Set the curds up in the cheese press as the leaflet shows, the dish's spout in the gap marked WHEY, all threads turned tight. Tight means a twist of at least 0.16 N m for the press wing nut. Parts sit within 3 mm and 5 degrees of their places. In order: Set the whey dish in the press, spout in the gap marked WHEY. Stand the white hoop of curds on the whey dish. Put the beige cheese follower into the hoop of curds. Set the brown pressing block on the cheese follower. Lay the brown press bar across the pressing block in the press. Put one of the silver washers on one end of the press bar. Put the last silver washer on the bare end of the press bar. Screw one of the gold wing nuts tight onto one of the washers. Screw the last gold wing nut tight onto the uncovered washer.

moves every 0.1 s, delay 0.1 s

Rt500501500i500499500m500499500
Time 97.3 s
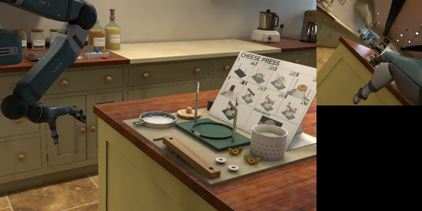C517 R428620558530588537562453563096t515488623i521606624m504606625e439524564

R504498502t500512501i500488501m500488500
R511494506499502501500t500511501i500487501
R521489513497503503500t500514501i500487501m500488500
R531484520496503504500t500513500i500488500m500488500
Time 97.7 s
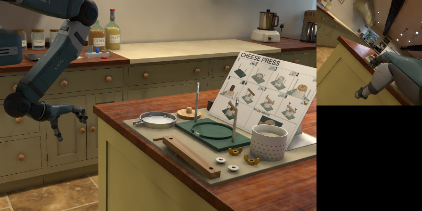C517 R431619559530589535563454562081t515498624i521593625m504596625e440521564

R537480524496503504500t500512500i500489500m500488500
R540478525496503504500t500512500i500490500m500488500
R541478525495503504500t500511500i500489500m500488500
R541478526495503504500t500510500i500488500m500488500
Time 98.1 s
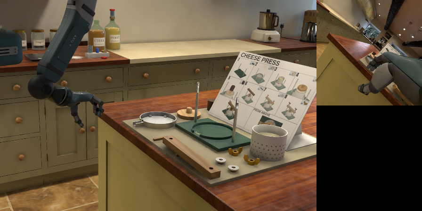C517 R446611569526592529569462562053t515513625i521580626m504581625e444497562

R541478526495502504500t500509500i500487500m500488500
R541478526495502504500t500509500i500487500m500488500
R541478525495502505500t500510500i500493500m500490500
R542477526495502505500t500510500i500495500m500494500
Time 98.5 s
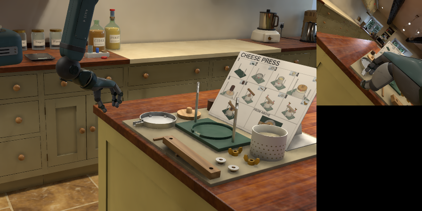C517 R463602580521595521573470562026t515524625i521565626m504566626e443475556

R542478526496502504500t500503499i500495499m500498499
R542478526496501504500t501513496i499489497m500494498
R541478525495501505500t500504499i500497499m500498499
R541478525495501505500t501510497i500495498m500496499
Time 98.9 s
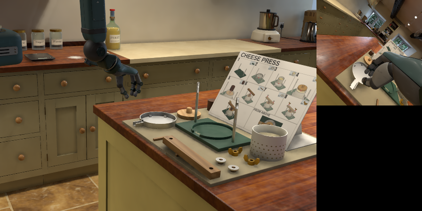C517 R480593590515598515576479562008t516535623i521556624m504560624e439462551

R541478525496501505500t499494502i501505501m500502501
R541479526496501504500t499495502i500505501
R541479526496500504500
R541479525495500505500
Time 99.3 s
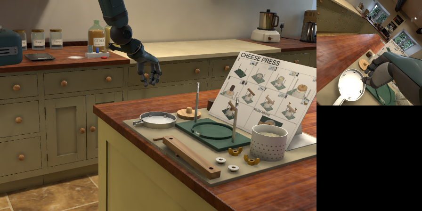C517 R497584601508599508578488562012t515533624i521560625m504561625e439459548

R540479524495500505500
R539480524496500504500
R533483521497500503500
R524487515498500502500
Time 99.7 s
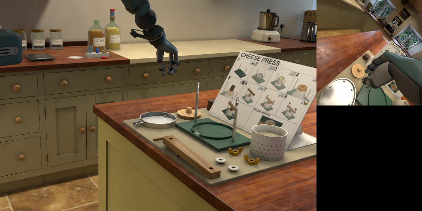C517 R513576611502600502578498562014t515532625i521561625m504561625e441462549

R514492508499500501500
R506496503
hold
hold
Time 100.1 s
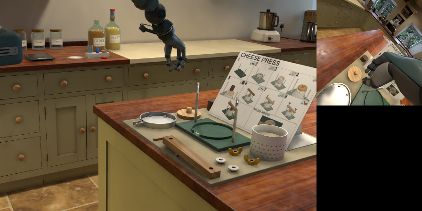C517 R518573614500600500578500562014t515532625i521561625m504561625e443466550

R500501500
R500504500e500504500
R500510500e500510500
R499517500e500517500
R500522500e500522500
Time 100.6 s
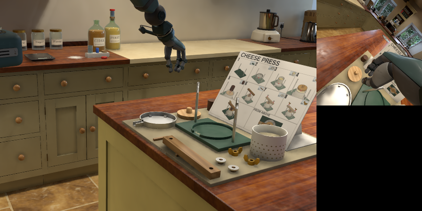C517 R518575614500600500578500562014t515532625i521561625m504561625e443468550

R500527500e501526501
R500527500e501526501
R500526500e501525501
R500523500e500523500
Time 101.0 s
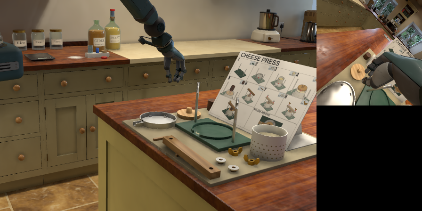C517 R518586614500600500578500562014t515532625i521561625m504561625e443478550

R500522500e500522500
R500521500e500522500
R500521500e500522500
R500522500e500522500
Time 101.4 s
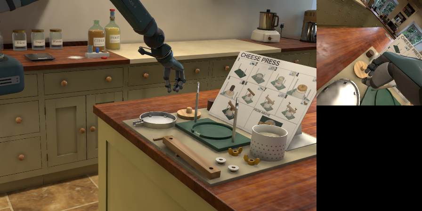C517 R518595614500600500578500562014t515532625i521561625m504561625e443488550

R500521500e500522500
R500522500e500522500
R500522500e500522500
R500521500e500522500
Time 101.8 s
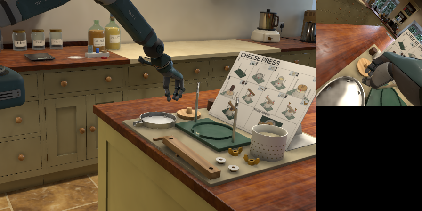C517 R518604614500600500578500562014t515532625i521561625m504561625e443497550

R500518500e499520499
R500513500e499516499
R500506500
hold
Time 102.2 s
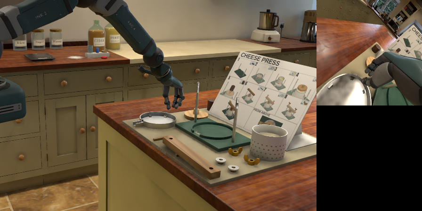C517 R518612614500600500578500562014t515532625i521561625m504561625e443505550

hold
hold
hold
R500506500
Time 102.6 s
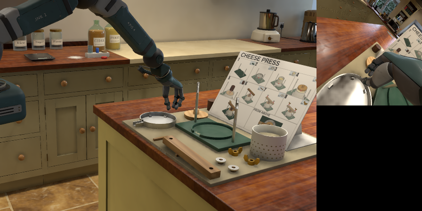C517 R518612614500600500578500562014t515532625i521561625m504561625e443505550

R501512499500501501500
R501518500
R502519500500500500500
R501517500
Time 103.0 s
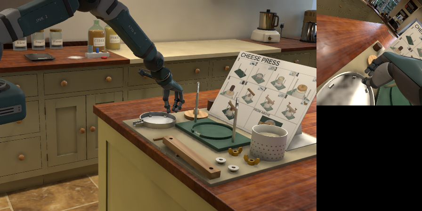C517 R518616614499600500579500561014t515532625i521561625m504561625e444508551

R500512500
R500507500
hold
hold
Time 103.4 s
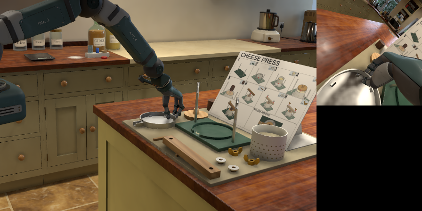C517 R518622614500600500579500562014t515532625i521561625m504561625e445512552

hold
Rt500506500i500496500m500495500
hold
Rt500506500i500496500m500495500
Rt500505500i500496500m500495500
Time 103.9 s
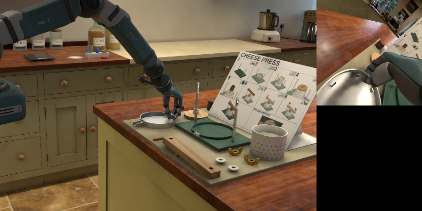C517 R519622614500600500579500562006t515536625i521558625m504557625e445512551

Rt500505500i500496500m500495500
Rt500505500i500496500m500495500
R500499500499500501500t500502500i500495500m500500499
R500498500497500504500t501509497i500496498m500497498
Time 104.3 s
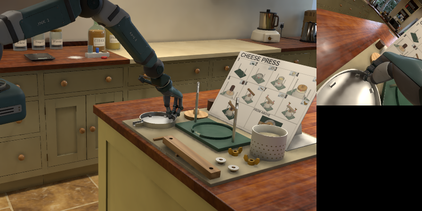C517 R519622614500600500579500562000t515540625i521554626m504553626e445512551

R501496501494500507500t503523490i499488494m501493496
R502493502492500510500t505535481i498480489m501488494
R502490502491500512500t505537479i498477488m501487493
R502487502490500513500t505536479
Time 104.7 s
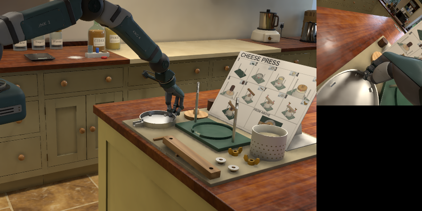C517 R519620614489599491578514561000t516542624i522553625m505553625e446514552

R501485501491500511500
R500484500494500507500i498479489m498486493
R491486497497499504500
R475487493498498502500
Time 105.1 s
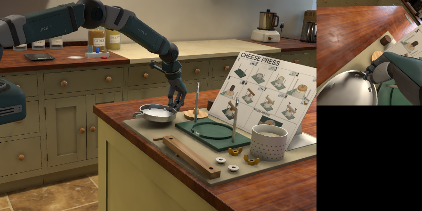C517 R518614614476595481575531559000t515542624i521552625m505553625e448520553

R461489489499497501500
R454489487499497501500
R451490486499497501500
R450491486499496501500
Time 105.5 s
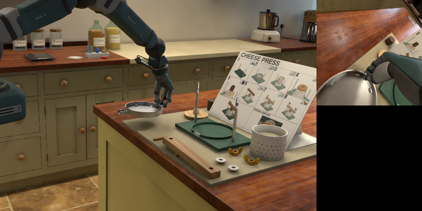C517 R502610609476595479572532562000t515542624i520552625m504552625e441505552

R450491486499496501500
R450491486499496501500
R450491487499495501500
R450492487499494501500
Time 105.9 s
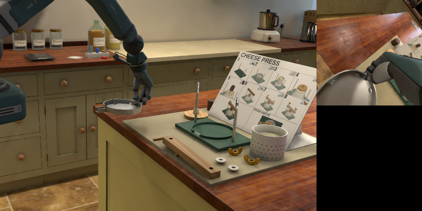C517 R482606603477595478568532566000t515542624i520552625m504552625e431490548

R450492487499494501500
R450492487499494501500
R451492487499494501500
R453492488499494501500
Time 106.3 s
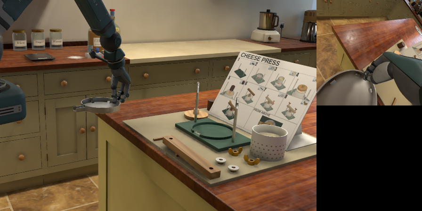C517 R462603598479595476562532572000t515542624i520552625m504552625e420479544

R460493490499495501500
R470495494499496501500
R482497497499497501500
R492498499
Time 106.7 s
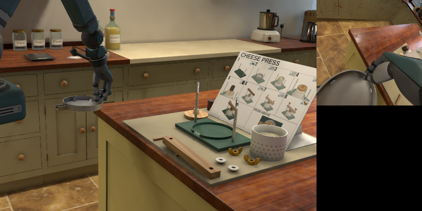C517 R447601594481595474557532576000t515542624i520552625m504552625e412473540

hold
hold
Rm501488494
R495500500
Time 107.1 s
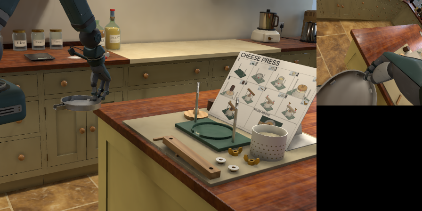C517 R446601593481595474556532576000t515542624i520552625m504552625e411472539

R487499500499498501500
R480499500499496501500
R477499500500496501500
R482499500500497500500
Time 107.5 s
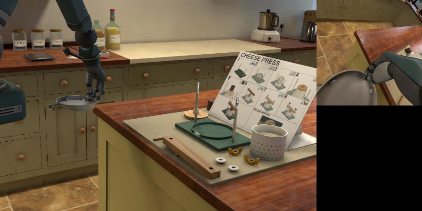C517 R440601593481594473553533578000t515542624i520553625m503552625e409471539

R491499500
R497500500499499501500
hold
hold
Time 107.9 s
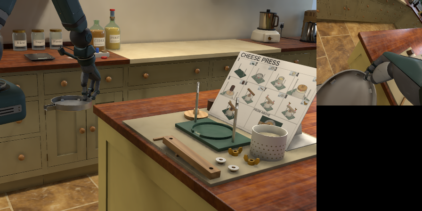C517 R437601593482594473552533579000t515542624i520553625m503552625e407470539

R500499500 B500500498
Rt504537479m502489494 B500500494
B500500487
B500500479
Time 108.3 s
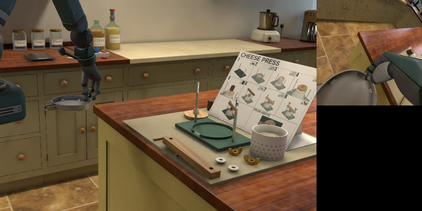C517 R438601593481594473552533579000t514542624i520553625m502552625e407470539

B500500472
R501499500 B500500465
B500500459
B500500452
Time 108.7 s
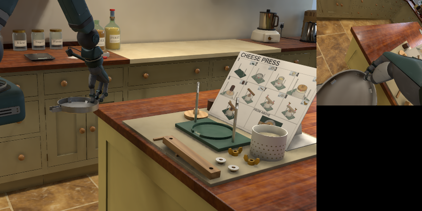C517 R446601587479594474559533574000t514542624i520553625m502552625e410470536

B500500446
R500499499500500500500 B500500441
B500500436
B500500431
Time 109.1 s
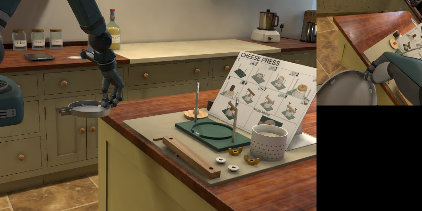C517 R460601574476595478570533564000t514542624i520553625m502552625e417470530

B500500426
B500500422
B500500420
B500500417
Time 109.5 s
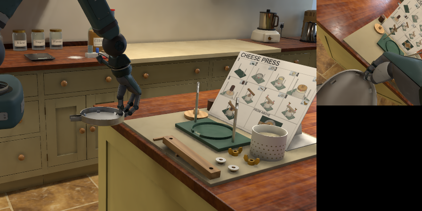C517 R476601553472595484582533547000t514542624i520553625m502552625e424470520

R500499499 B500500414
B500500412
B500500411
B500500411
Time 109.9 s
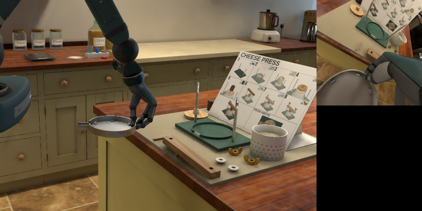C517 R488601526469595491591533526000t514542624i520553625m502552625e429470507

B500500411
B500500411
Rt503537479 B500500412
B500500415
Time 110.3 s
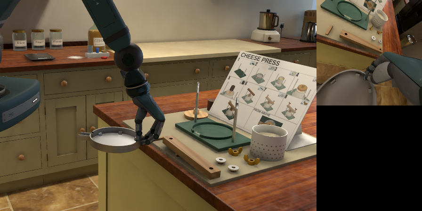C517 R493601495467595500595533502000t514542624i520553625m502552625e431470492

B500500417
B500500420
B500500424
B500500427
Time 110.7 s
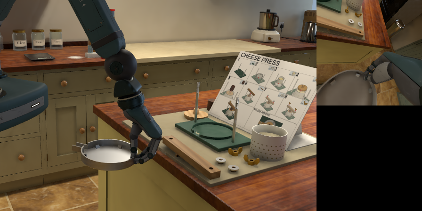C517 R490601467468595507592533479000t514542624i520553625m502552625e429470478

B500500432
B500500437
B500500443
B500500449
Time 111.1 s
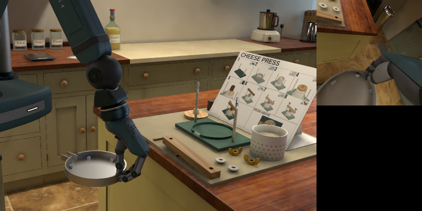C517 R483601445470595513587533462000t514542624i520553625m502552625e426470467

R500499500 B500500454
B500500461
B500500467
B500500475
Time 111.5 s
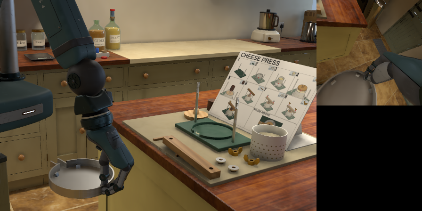C517 R477601431472595517581533451000t514542624i520553625m502552625e422470460

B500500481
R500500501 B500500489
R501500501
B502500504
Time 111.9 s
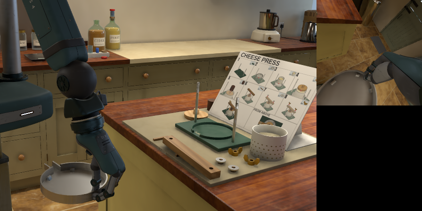C517 R474601427473595518579533448000t514542624i520553625m502552625e420470457

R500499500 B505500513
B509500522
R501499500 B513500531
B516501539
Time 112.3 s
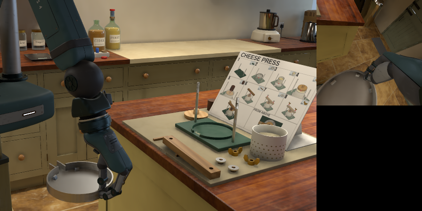C517 R478601429472595517581533451000t514542624i520553625m502552625e422470458

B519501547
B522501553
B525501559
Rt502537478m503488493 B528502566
